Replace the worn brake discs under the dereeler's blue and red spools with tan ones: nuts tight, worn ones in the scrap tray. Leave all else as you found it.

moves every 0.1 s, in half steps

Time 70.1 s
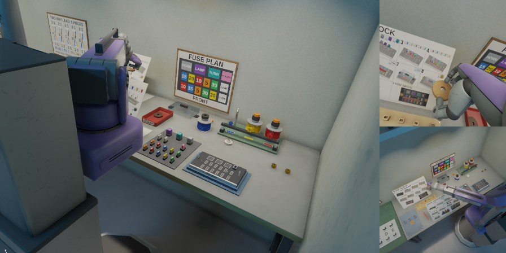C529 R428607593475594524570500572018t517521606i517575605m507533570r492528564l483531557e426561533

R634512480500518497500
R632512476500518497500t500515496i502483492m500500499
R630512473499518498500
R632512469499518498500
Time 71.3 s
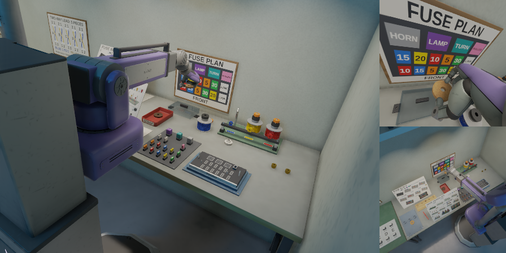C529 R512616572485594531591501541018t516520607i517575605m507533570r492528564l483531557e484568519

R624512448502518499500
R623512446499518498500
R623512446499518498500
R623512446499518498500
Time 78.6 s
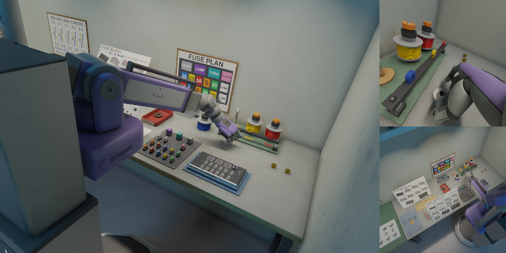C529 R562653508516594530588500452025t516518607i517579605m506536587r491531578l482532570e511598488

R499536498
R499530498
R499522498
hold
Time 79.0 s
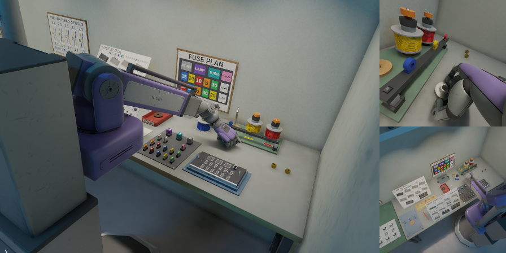C529 R562660508516594530588500452025t516518607i517579605m506536587r491531578l482532570e511604488

hold
Rt500499500
hold
Rt500502499i500498500
Rt500504498i500495501
Rt500504498
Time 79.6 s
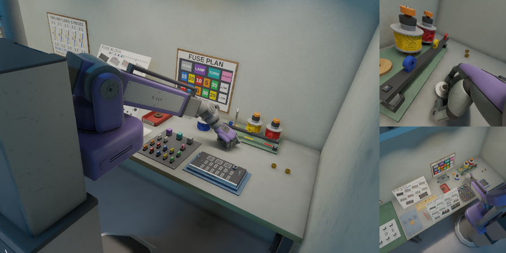C529 R562660508516594530588500452022t516519606i517577605m506536587r491531578l482532570e511604488

Rt500504498i500495500
R500500500t501504499i501495500
Rt501505499i501495500
Rt500501500i500499500
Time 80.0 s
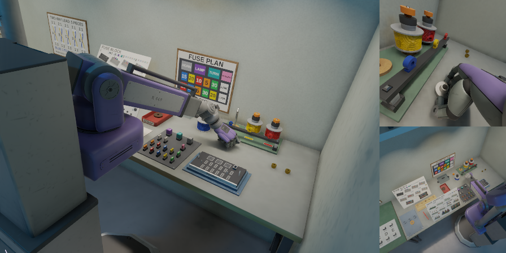C529 R562660508516594530588500452016t517523604i517573606m506536587r491531578l482532570e511604488

Rt500503499i500497498m500499499r500499498l501500499
Rt500506498i500494497m500498496r501499496l502499496
Ri501493497
R502496499t501507499i501493498m500498496r500499496l502499496
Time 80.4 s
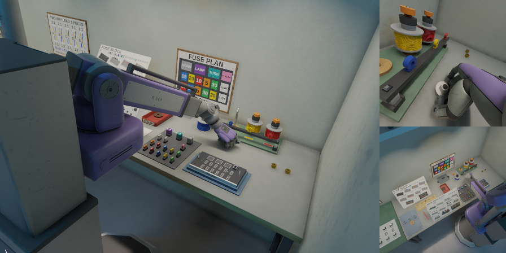C529 R562660508516594530588500452015t517523604i517572605m506535584r492531576l483531567e511604488

R502480499t501507498m500498496r500499496l501499496
R500462500m501498496r500499496
R501438504500498500500m501499496r500499496l501499496
R504418512500494500500m500499496r500499496l501500496
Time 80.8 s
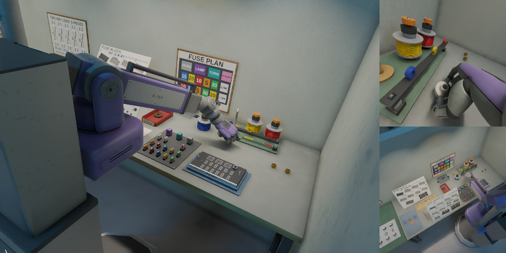C529 R562653509516594530588500452013t517524604i517572605m507533579r492529572l484530562e511598488

R511406529500484500500m500499496r500499496
R520400550500474500500m500499496r500499496l500500498
R528408571502466499500m500499496r500499496l500500498
R533420586502458499500
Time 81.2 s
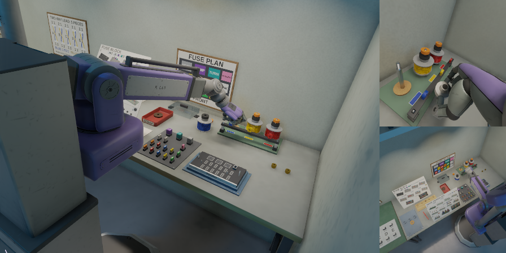C529 R566633519511594532595500467013t517524604i517572605m507532574r492528568l484530558e515582492

R536432594502452499500m500500497r500500497l500501499
R537440596502452499500
R534456591503456500500
R528476575503462500500m500501498r500501497
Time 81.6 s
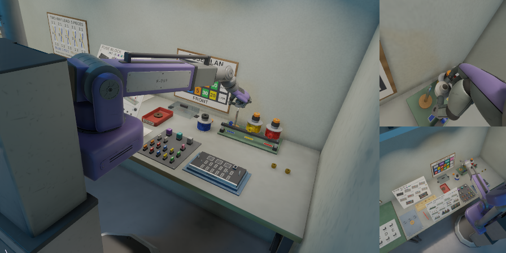C529 R573621539500594533600500500013t517524604i517572605m507531571r492528566l483531557e527572501

R519502545502476499500
R508522519502488499500
R501522502
hold
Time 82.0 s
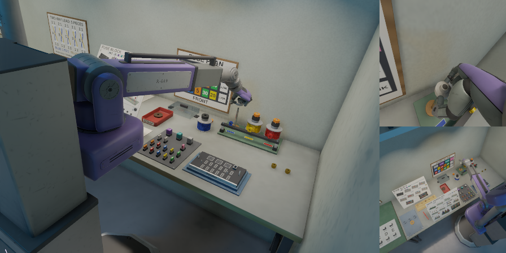C529 R575623545496594534599500512013t517524604i517572605m507532570r492529564l483531556e531574505

R499500498
hold
hold
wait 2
R499508496
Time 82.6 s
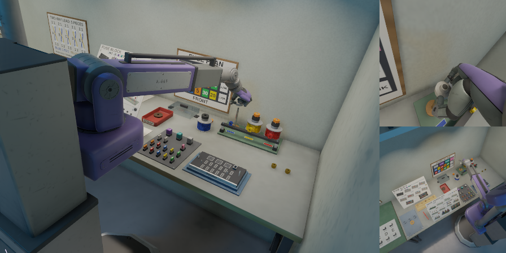C529 R575623545496594534599500512013t517524604i517572605m507532570r492529564l483531556e531574505

R499516496
R499518496
R499516498
R499516498
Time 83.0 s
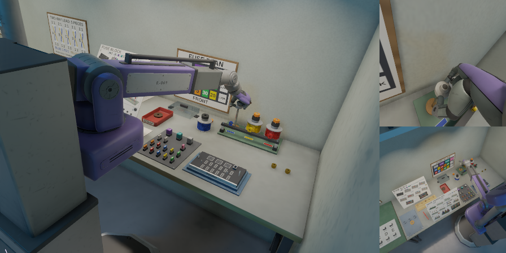C529 R575627545496594534599500512013t517524604i517572605m507532570r492529564l483531556e531578504

R499516498
R500520497
R499524498
R500524500
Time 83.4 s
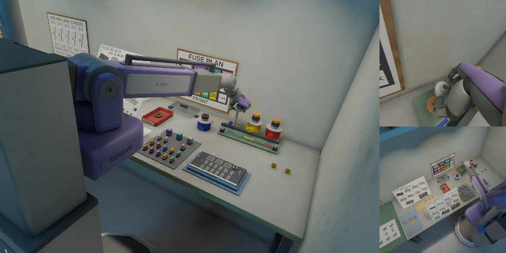C529 R575632545496594534599500512013t517524604i517572605m507532570r492529564l483531556e531582504

R500526500
R500538497
R499548498
R499556498
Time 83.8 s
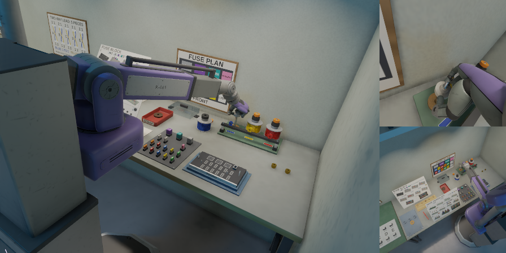C529 R575640545496594534599500512013t517524604i517572605m507532570r492529564l483531556e531589504

R499560498
R500558497
R499548498
R499536498
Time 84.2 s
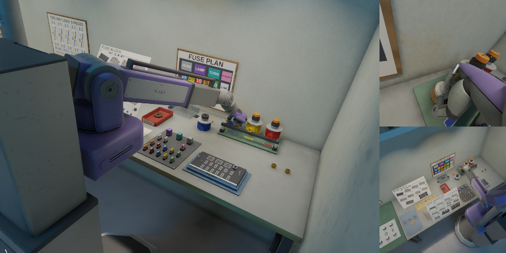C529 R575652545496594534599500512013t517524604i517572605m507532570r492529564l483531556e532599505

R499522498
R500512497
hold
hold
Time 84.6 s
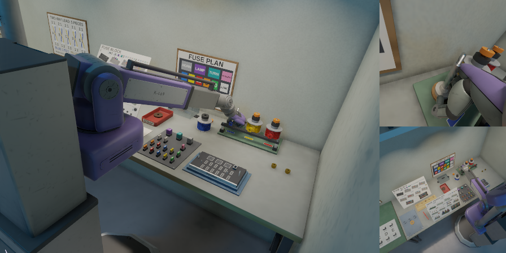C529 R575656545496594534599500512014t518523604i517573605m507532570r492529564l483531556e532602505

Rt500505499i501495499
Rt500502500i500498500r500500499
Rt500499500i500501500r500501500l499500500
Rr499500500l500500499
Rt500499500r499500500l501500500
R500498500t500499501i500501500r500499500l501500500
Rt499497502i499503500
Rt499493503i499507500m500501505r500500503l500500502
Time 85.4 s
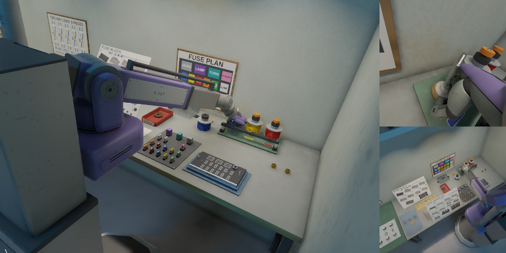C529 R575656545496594534599500512017t517521605i517575605m507532570r492528565l483531556e532602505

Rt498495502i499505500m500502509r500501507l500500508
Rt499496501m500502509r500501506l500499509
R499498498t499497501m500503509l500501509
R499480498t499499500m499502508r499501503l500501504
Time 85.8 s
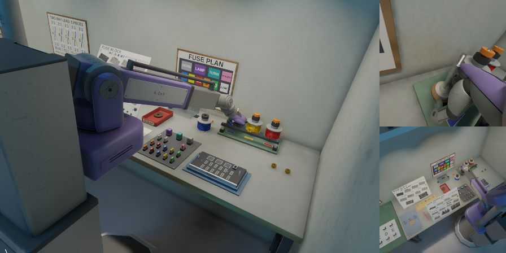C529 R575655545496594534599500512026t516516607i516579605m507535581r492530572l483531565e532602505

R499456498m499502507r499501503l500501503
R499432498t500501500r499501503l500501502
R500412500r500501503l500501502
R499400498r500501503l500501502
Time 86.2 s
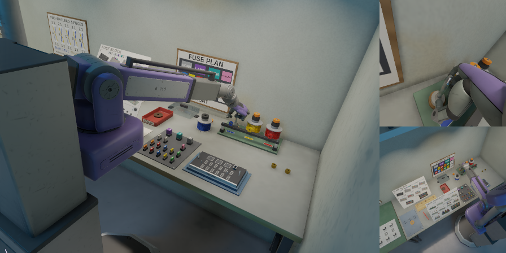C529 R575640545496594534599500512026t516517607i516579605m506536586r491531576l482532568e531591505

R499398498l500501502
R493396497500496500500l500500503
R479402498496486498500
R441444495487460492500
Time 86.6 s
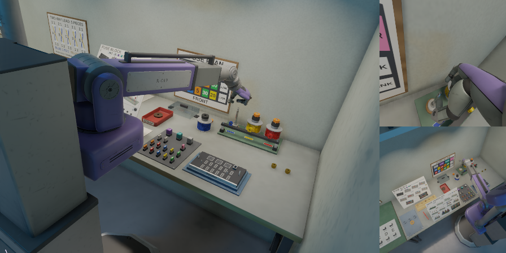C529 R571619544495595531598499520026t516517607i516579605m506536586r491532578l482532570e530572503

R401494494481436487500
R381528493477424484500
R378544492474422484500
R388548493478428486500
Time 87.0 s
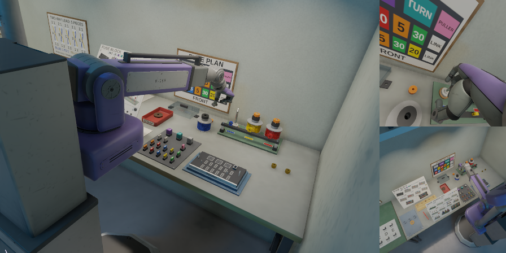C529 R547626542496599511574496568026t516517607i516579605m506536586r491532578l482532570e516573498

R402542493482438488500
R427532493485452493500
R451522495489468495500
R474512498494484499500
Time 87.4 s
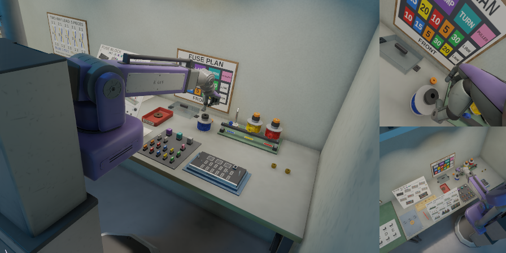C529 R533632541500600500550499587026t516517607i516579605m506536586r491532578l482532570e507577496

hold
R499500498500498500500
hold
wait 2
Rt501498503i500503505m500502504
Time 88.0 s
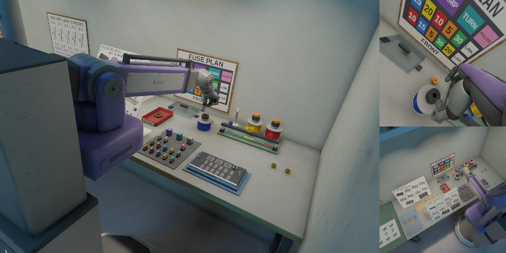C529 R533632541500600500548500587026t516517607i516579605m506536586r491532578l482532570e506577496

Rt501491509i501511511m499513520
Rt501482513i504519513m499538534
Rt499478511i506519509m500560531
Rt499482506m501549517
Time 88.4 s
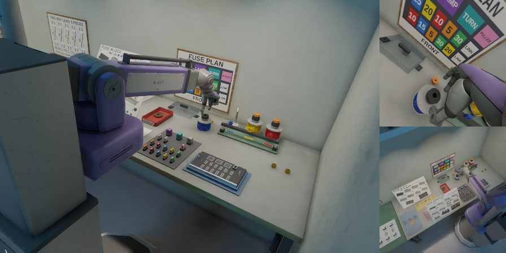C529 R533632541500600500548500587068t517501620i519598619m505570620r491532578l482532570e506577496

Rt500490502i505505500m502533503
Rt501495500i503502499m501515499
Rt500498500
R499502498t498503500i500499500m500500499
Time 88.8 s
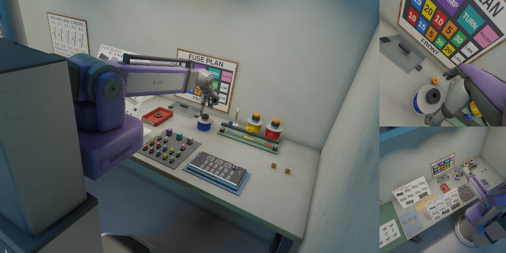C529 R533632541500600500548500587093t517490622i524603619m506604623r491532578l482532570e506577496

R499514496t498505501m500497500
R499530496t499509502i500497501m500495501r500499497l501500498
R499546496t500501500i500499501m500499501r500500499l500501500
R500556497
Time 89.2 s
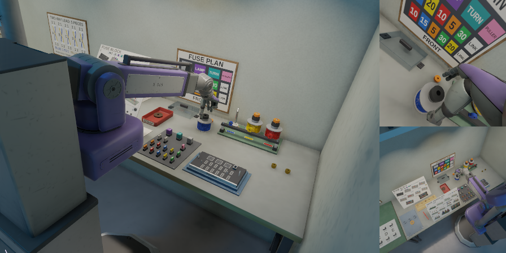C529 R533638541500600500549500587089t515497623i524601620m506600623r492531577l482532569e506582496

R500554497r500500501
R500546497
R499532498t500499500
R499522498
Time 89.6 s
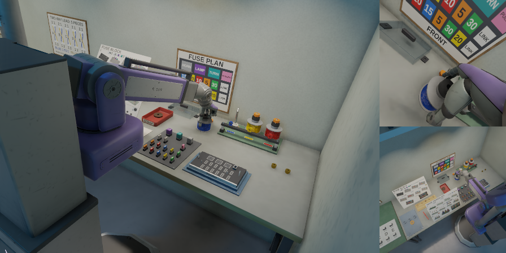C529 R533648540500600500548500587092t515494622i524601620m506601623r492531578l481533570e506591496

R500510500
hold
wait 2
Rt500503500i500497501m500498500
Rt500504500i500496502m500497500
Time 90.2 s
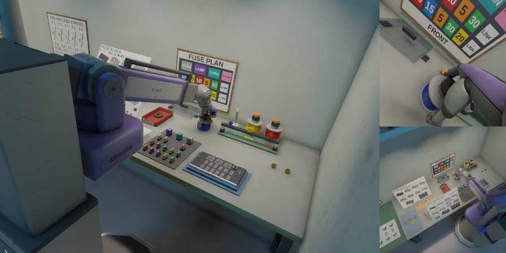C529 R533650541500600500548500587091t515494622i524601620m506601623r492531578l481533570e506592496

Rt500504500i500496502
Rt500504499i500495501m500497499
Rt500504500i500501500m500497500
Rt500505500i500501500m500496500
Rt500505500i500503499m500495500
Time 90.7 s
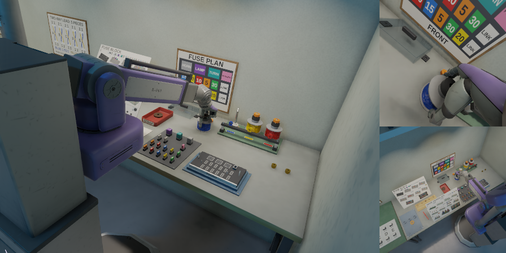C529 R533650541500600500548500587081t515501622i524598621m506596623r492531578l481533570e506592496

hold
Rt500504500m500496500
Rt500503500m500495500
Rm500495500
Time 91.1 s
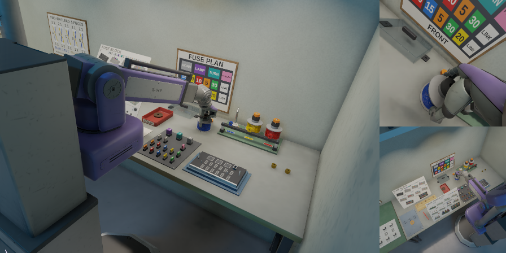C529 R533650540500600500548500587075t516505622i524599620m506590623r492531578l481533570e506592496

Rt499498500m500495500
Rm500495500
Rt500516499i499492502m500491499r500500498l501499499
Rt502536494i499482503m500482497r500499496l501499497
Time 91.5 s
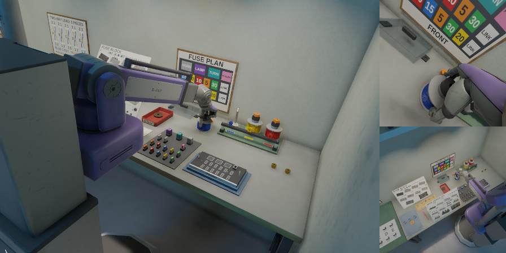C529 R533650541500600500548500587072t515505622i524598621m506587623r492531578l482533570e506592496

Rt504550487i498474503m499475494l502499496
Ri499478502m499474494r500499496l502499496
Rt504550485i498477502m500472493r500499496l502500496
Rt504550484r500499496l501499496
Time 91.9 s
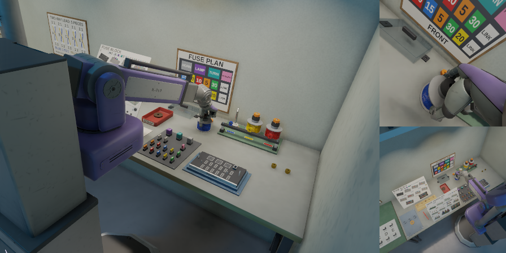C529 R533650541500600500548500587067t515507623i524593622m505585623r492530574l483531565e507592497

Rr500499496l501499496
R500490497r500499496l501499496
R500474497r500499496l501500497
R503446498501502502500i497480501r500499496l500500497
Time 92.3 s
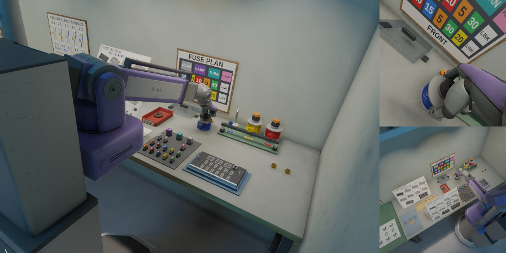C529 R533648540500600500548500587067t515506623i525592622m506585623r492529569l484530560e506590496

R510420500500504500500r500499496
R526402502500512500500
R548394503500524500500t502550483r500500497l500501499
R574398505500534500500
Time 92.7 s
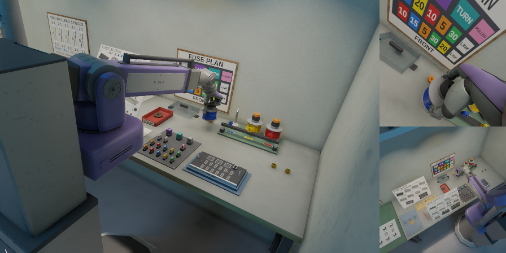C529 R538629541500600500556500583065t517508623i524589623m505586623r492528566l483530557e509575498

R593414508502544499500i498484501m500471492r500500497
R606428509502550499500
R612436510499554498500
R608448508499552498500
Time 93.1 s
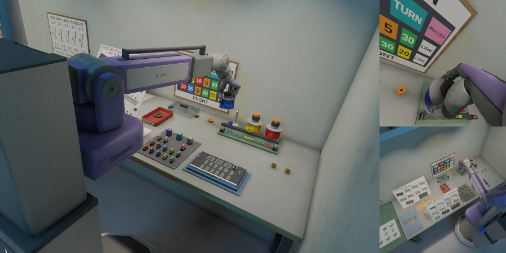C529 R557614543499600500578501562064t517508623i524589623m504587623r492528564l483531556e522562506

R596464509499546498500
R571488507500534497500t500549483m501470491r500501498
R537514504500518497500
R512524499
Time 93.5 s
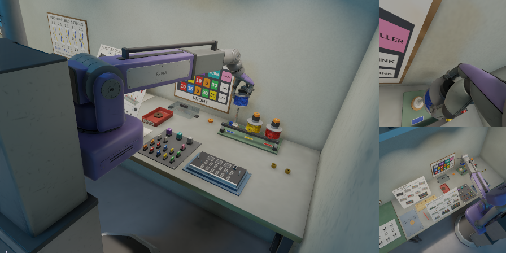C529 R575609544499600500593501537064t516508623i524589623m505587623r492528564l483531556e533560513

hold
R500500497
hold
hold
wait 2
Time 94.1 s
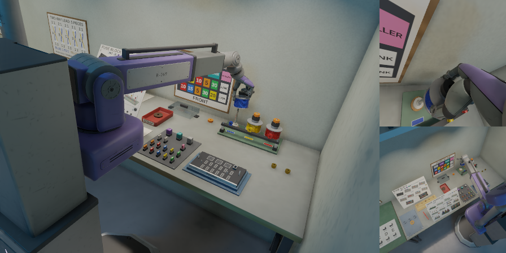C529 R575612544500600500593500536064t515509623i524589623m505587623r492529563l483531556e533562513

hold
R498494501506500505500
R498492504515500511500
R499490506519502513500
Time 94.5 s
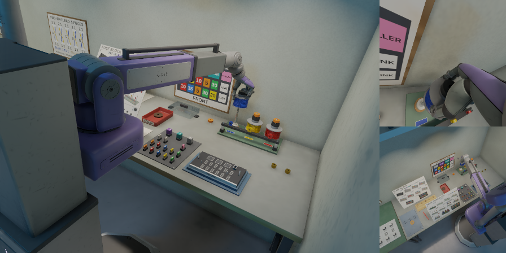C529 R575612546495600507593502536064t514509623i524589623m505587623r492529563l483531556e534561512

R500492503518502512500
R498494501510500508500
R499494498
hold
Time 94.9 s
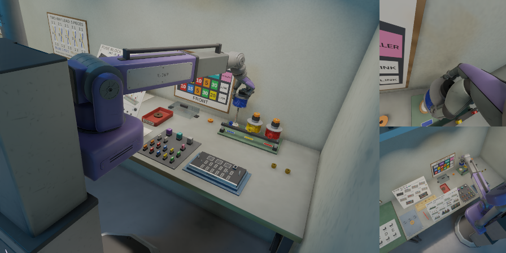C529 R575612546490599513593505536064t514509623i524589623m505587623r492529563l483531556e536561509

hold
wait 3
R499508498502500499500i497485501m501469492
R499522498504500499500
R498538497
